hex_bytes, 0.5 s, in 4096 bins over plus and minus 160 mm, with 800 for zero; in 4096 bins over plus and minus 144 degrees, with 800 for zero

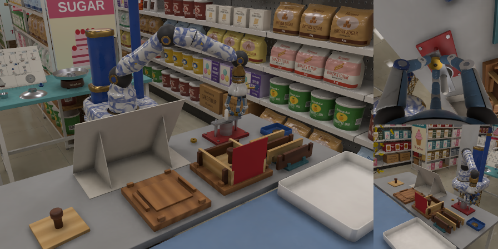R 229 590 1464, 1 100 2, -33 2 -94, 23, tips 0 -19 145, 16 9 146, -18 11 146. Base. Camera 700, 0 41 91, 100 1 0

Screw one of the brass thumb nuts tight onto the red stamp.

7F881A8147F97FFB6FF1080D7DF8168248118107CC818817800800800
